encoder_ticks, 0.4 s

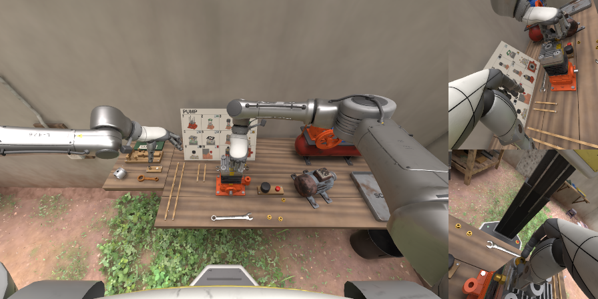R joints 75 34 -79 91 117 -87 -103, 529 -64 219, 0 0 -100, -99 15 0, 4, tips 17 36 122, 19 66 123, 7 47 80, -11 44 71. L joints 69 80 -90 129 60 -30 26, 548 235 280, 0 0 -100, -62 79 0, 104, tips 9 10 133, 25 -111 135, 7 -113 136, -11 -113 132. Torso joints 845. Base. Head 0 49. Camera 135 2 781, 66 0 -75, 0 -100 0
2901,2440,1147,3089,3380,1054,872,4,17,36,122,19,66,123,7,47,80,-11,44,71,2829,2960,1019,3519,2727,1703,2346,104,9,10,133,25,-111,135,7,-113,136,-11,-113,132,845,0,0,2048,2049,2602

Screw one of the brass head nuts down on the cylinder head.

2850,2581,1149,3240,3321,1391,1328,0,18,48,118,20,55,119,7,47,77,-11,44,68,2828,2961,1019,3518,2727,1704,2345,103,9,10,133,25,-112,135,7,-113,136,-11,-113,132,845,0,0,2048,2049,2602
